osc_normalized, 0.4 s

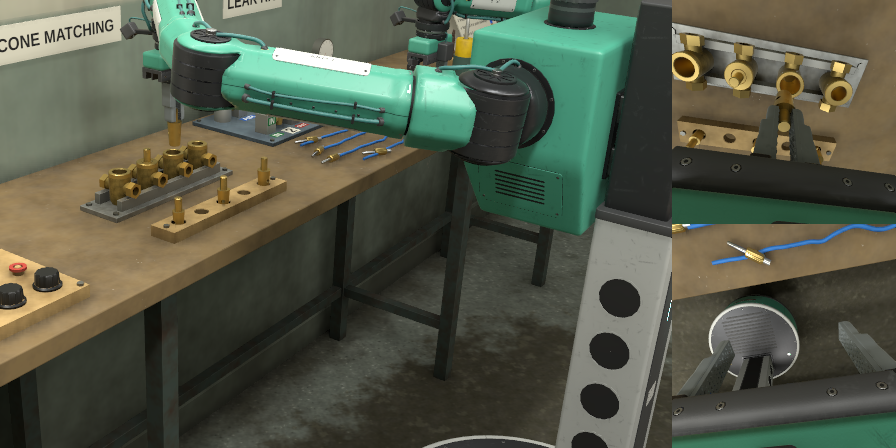R 424 -268 147, 0 0 -100, 0 -100 0, 110. L 703 199 148, -1 0 -100, -1 -100 0, 12. Base. Camera -413 1454 659, 47 -79 -40, -84 -54 6

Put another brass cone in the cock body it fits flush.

[-0.002, 0.000, 0.001, 0.000, 0.000, 0.000, -1.00, 0.044, -0.039, -0.013, 0.000, 0.000, 0.000, 1.00, 0.000, 0.000, 0.000]
